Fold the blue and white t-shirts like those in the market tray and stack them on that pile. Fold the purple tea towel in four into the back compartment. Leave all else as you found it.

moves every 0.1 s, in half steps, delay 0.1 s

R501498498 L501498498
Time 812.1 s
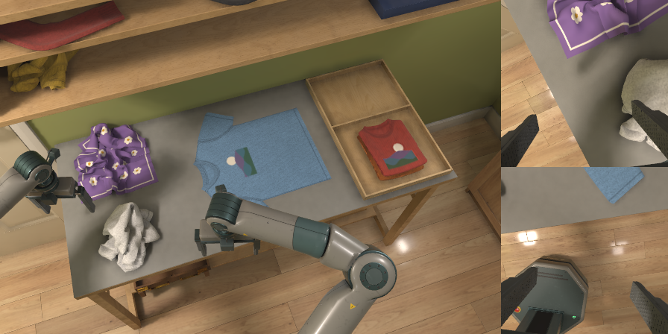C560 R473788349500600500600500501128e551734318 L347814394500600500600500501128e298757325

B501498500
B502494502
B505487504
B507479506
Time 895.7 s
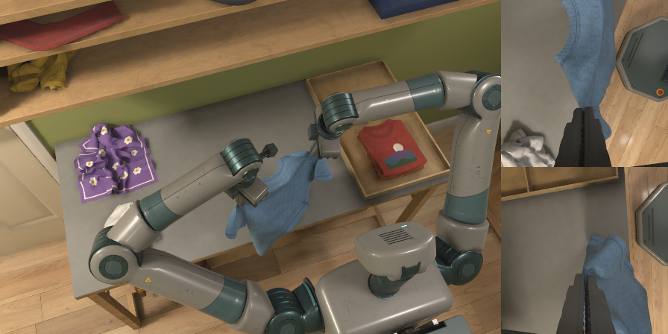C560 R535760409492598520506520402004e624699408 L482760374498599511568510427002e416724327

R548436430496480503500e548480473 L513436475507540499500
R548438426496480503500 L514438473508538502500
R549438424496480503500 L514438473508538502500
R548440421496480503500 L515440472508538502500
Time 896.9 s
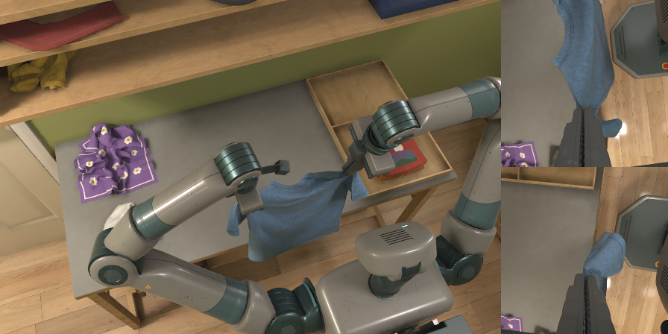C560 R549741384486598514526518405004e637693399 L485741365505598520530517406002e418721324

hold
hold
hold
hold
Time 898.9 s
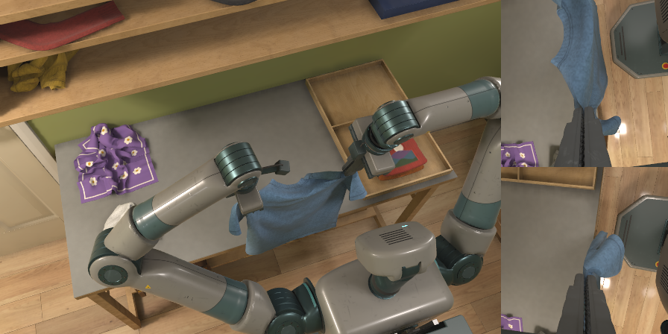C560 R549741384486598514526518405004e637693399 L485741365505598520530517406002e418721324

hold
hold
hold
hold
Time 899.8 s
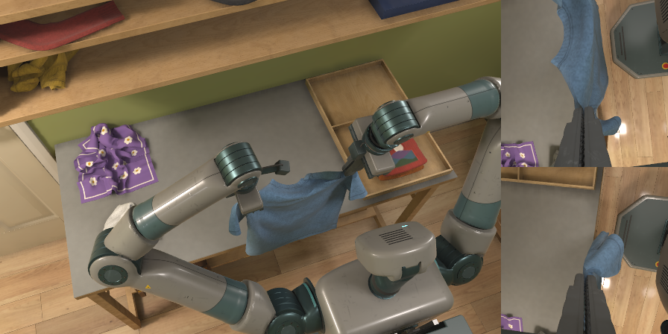C560 R549741384486598514526518405004e637693399 L485741365505598520530517406002e418721324

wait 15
R505512496498498499500e505502503 L503510495498502499500
R507528495496498498500 L500526491496502500500
R511554492492498498500 L498552487494502499500
R512572490490500497500 L495572484489502499500e474538489
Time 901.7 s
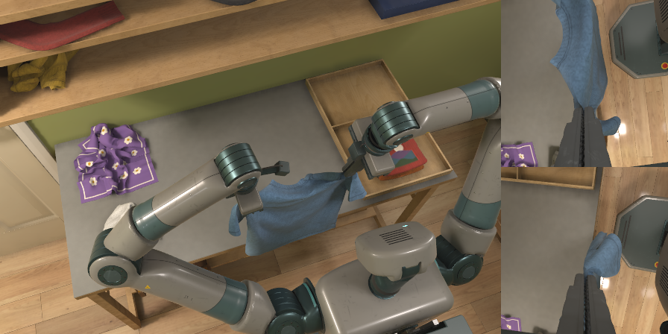C560 R549743383486598513527517405003e638694400 L485743365505598518530516406002e416723324

R512588490488498496500 L495586484488502498500
R511592492488498494500 L497592485488502498500
R508594493489498494500e495532540 L497594489488502498500
R506594497488500496500e493532539 L499594493490500497500
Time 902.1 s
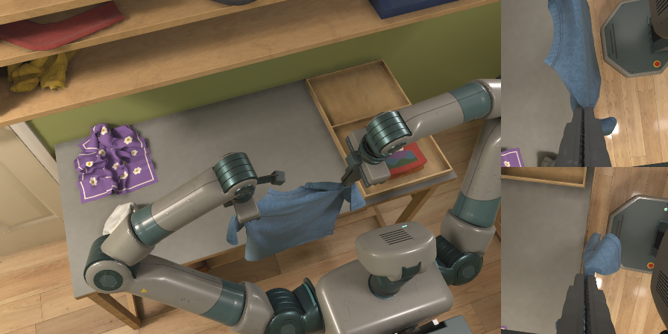C560 R550757382488599507528510405003e638699406 L484757363506599512529510405002e412730323

R504598500490500497500e491532538 L501596498492500498500
R503600504 L501598503494500499500
R501600507494498499500 L501600507494502499500
R500600509494498499500 L499598511495502497500
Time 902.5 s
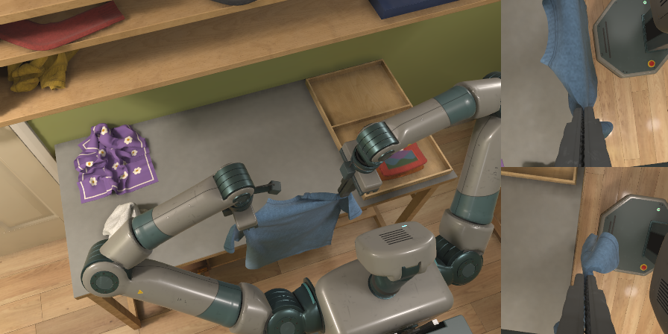C560 R550773383490600502528505404003e636704412 L484773363507599507529505404002e408737323

R498596512494498499500 L498596512495500497500e483548507
R497590514494500499500 L496590516495500497500e485546508
R495580518 L497582519e488540510
R494574524496500498500 L494572524496500498500
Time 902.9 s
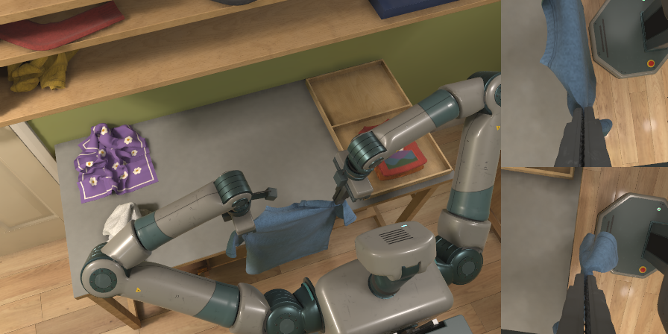C560 R550789385491600498529501404003e633711419 L483789365508600504529501404002e405745325

R492566537 L491564536
R488562550e488542532 L486560549
R483556563 L483556563
R478554572 L479554575
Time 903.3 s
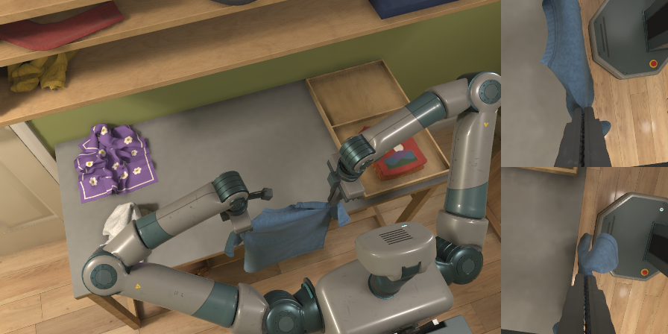C560 R548799390492600497529499404003e631716424 L481799370509600502529499404002e404750327

R475550582 L477550583
R474548590 L475548588e505524539
R474546594 L473544592
R474544593 L472542593
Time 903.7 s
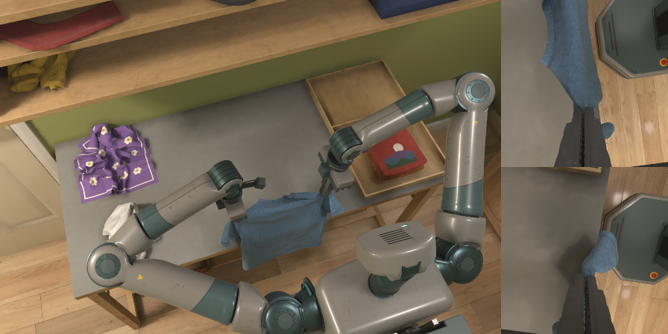C560 R544809405492600496529499404003e629726430 L477809385509600502529499404002e405756334

R474540590504500502500e490544524 L473540592
R473538587e487538520 L475538588504500502500
R475536584505500503500e486534518 L475536586505500503500
R476536585505500503500e484536519 L475534584507500504500
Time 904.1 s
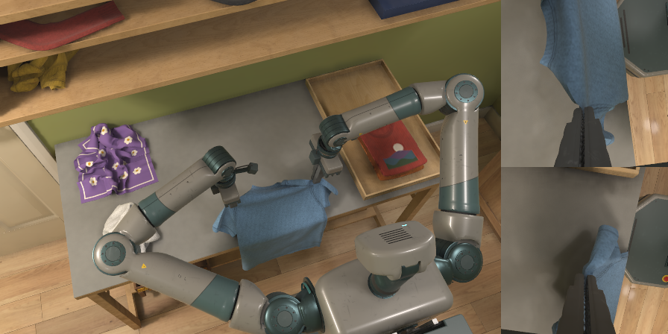C560 R540815418492600497529499404003e627731433 L473815398509600502529499404002e406759339

R476534585507500504500 L476532585507500504500
R475534586 L476532585
R474532585508502502500 L475530586505500503500
R475530586 L475530586505500503500
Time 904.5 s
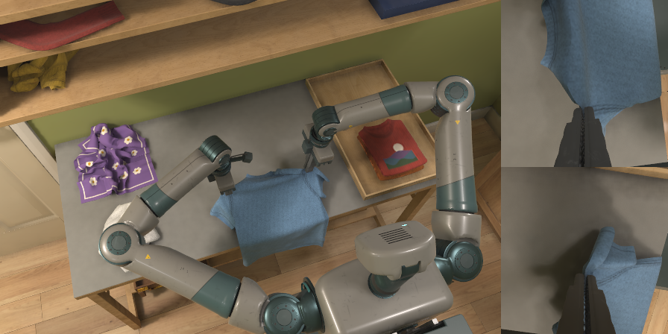C560 R535821433491600499529502404003e624738437 L469821414508600504529502404002e409763347

R475530586506502501500 L474528585508500502500
R475528586505500503500 L474528585508500502500e519512541
R474530585507500504500 L473528587508498502500
R474528585507500504500e468532510 L475528586507498504500
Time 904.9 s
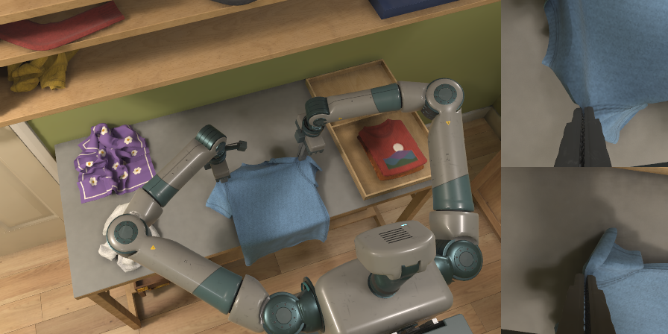C560 R531826448490600502528505404003e620744439 L464826428508599507528505404002e411765354

R474528585508500502500 L475528586507498504500
R474528585508500502500 L475528586507500504500
R475528586510500503500 L475528586508500502500
R475528588510500503500 L475528588510500503500
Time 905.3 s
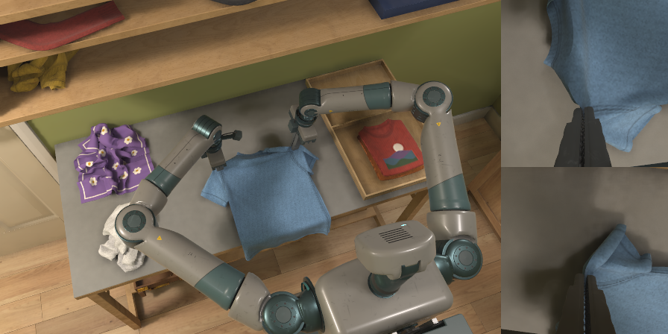C560 R526831462489599505528508404003e615749441 L460831442506599510529508405002e416768361

R475528588510502503500 L475526586512500504500
R475528586509502505500 L474526585511500506500
R474528585511502506500 L474526585512498504500e533516549
R475526588512500504500 L475526588510498503500
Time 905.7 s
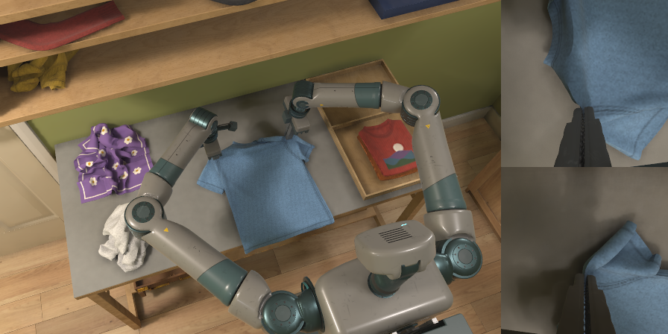C560 R522836476488599509528512405003e609755442 L456836456505599515529513405002e420771369

R474526585512500504500 L475526588510498503500
R475526584512500504500 L476526585509500505500
R479522570 L479520570509500505500
R485516555508502502500 L484514553509500505500
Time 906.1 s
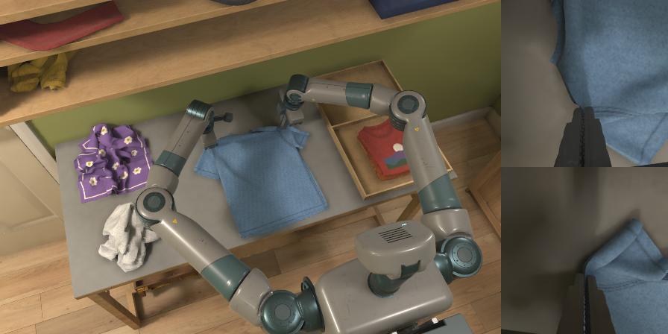C560 R518841490486598514527518405003e602762442 L452841471504598519529517406002e426774376

R492508532 L491506531
hold
R500498504 L500498504
hold
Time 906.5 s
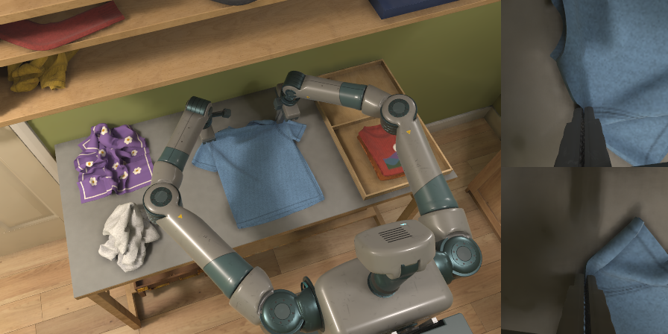C560 R516843496486598517527520406003e599764442 L450842476503597522529520407002e428775378

hold
hold
R502500501500500500510 L502500501500500500511
R501502503500498500528 L502500501500500500529
R501494503500496496500 L501492503496502503500
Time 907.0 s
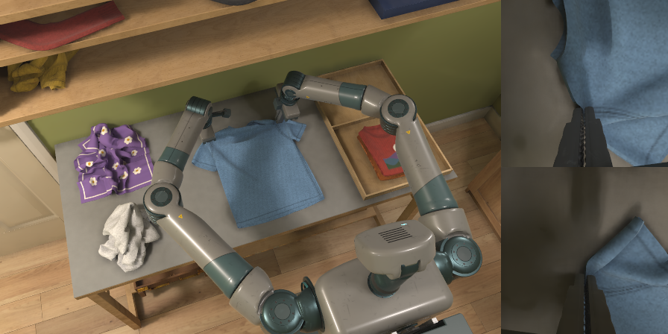C560 R516843496486598517527520406013e598764442 L450843476502597522529521407014e428775378

R499478497498492490503 L498478499492508507503
R497452485497484485500 L496454495487516511500
R497434471495474479500 L495438488484522514500
R495438453494466481500 L492446485485528512500e532462526
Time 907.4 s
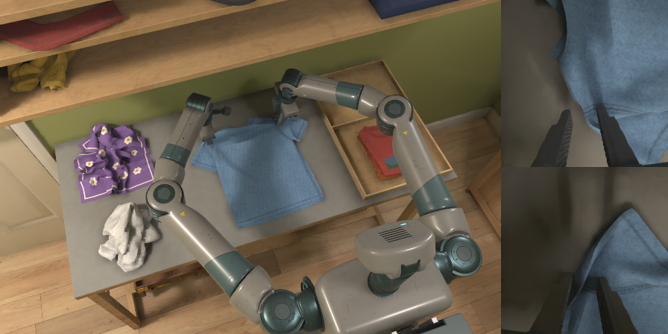C560 R515839496491598515533517407034e593762440 L449839477500598518524517404034e432772381

R496454437494460486500e481470488 L494466481488532510500
R496474417494456490500 L492486480492536507500
R494482402494454495500 L493494478495536504500
R494486386492454494500 L493496478496536503500
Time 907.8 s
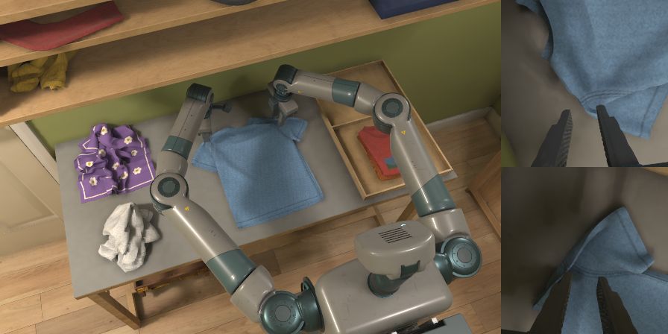C560 R514832486496599511554511416034e593756439 L448834474497599512505512401034e433768382

R492488376492454494500 L494496477496536503500
R489490368492452494500 L497498476495536502500
R490492364492452494500 L495498475494536503500
R488494363491452495500 L495498475494536503500
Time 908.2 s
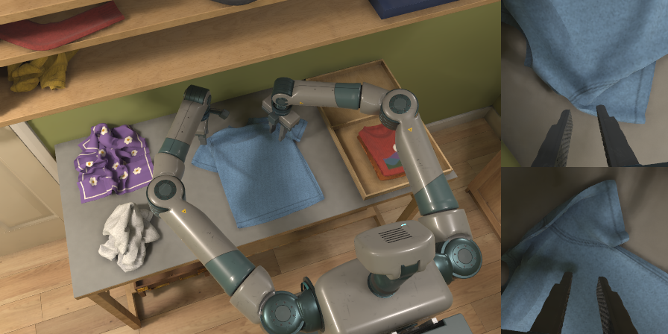C560 R512831469497600507572507431034e595753439 L447834471498599510488510401034e431768380

R484494366491454495500 L495496475495536502500
R479496372493454496500e473492491 L495496475495536502500
R475498379494454495500e462492487 L495498475495536502500
R470500385496456495500 L495498475496536503500
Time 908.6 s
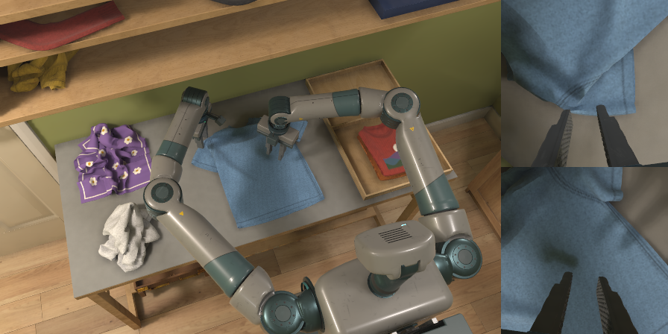C560 R509830445499600502589502455034e593750437 L445834467498600507465506406034e429768378

R467502390496456498500 L495500475497536501500
R460504394498458499500 L495500475496538500500
R455506396500458500500 L495502475496538500500
R450508397500458500500 L495502475496538500500
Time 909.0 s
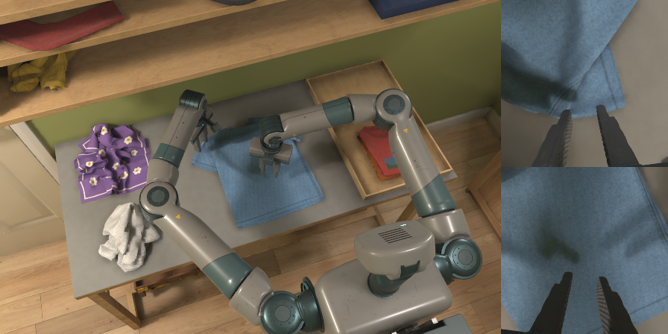C560 R502831428500600501597500478034e585749435 L444834463499600505447504416034e426769376

R446512395500456500500 L494504472496536500500e491502491
R442514395497456501500 L494504472496536500500
R437516395497456501500 L496506473496538500500
R434518398499458502500 L496506473496538500500
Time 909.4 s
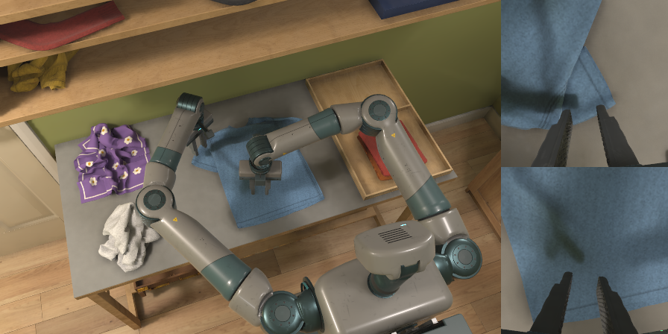C560 R493833411500600500600500502034e573751430 L443835459500600503430502428034e424769373

R433520404500458500500 L496506473496536500500
R441516418500464500500 L497504476496530500500
R454512436500472500500 L498502481497524501500
R473506461
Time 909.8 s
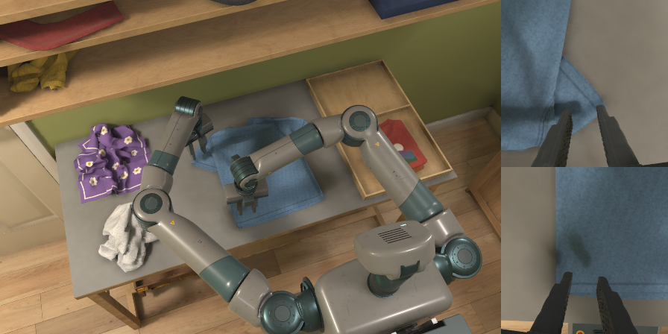C560 R482836397501600500597499524034e560755423 L441836455500600501418501443034e422770371

L503500495
R497500494
hold
hold
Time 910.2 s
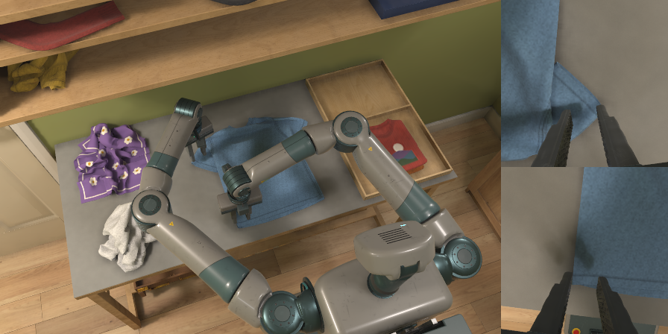C560 R479837393500600500596500529034e558755422 L442837454500600500415500447034e422770371

hold
hold
hold
L502496496
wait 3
R501504498 L501502498
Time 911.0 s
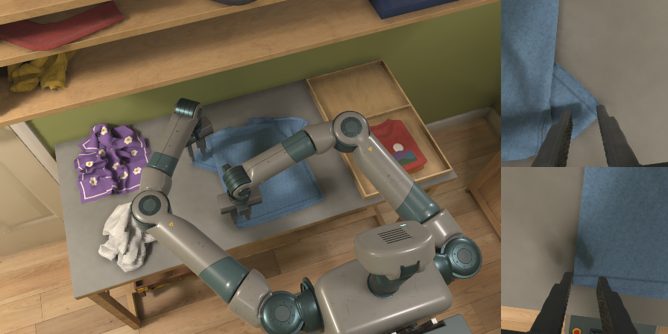C560 R479837393500600500596500529034e558755422 L441837454500600500415500447034e422770371

R500510500e496504498 L501510498
R497520501 L501520498
R497526501 L501528498
R497530501 L501530498
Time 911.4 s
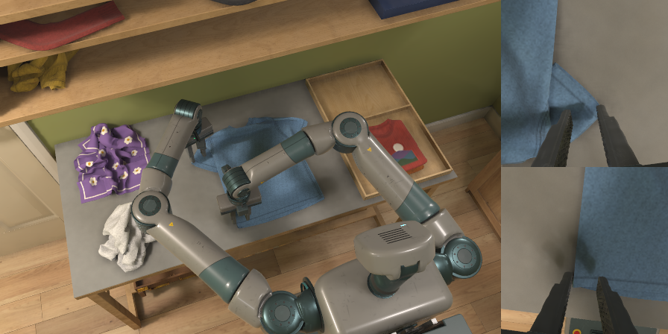C560 R479840393500600500596500529034e557756422 L441839454500600500415500447034e422772371

R500530500 L501528498
R500524500 L501522498
R501518498 L501516498
hold
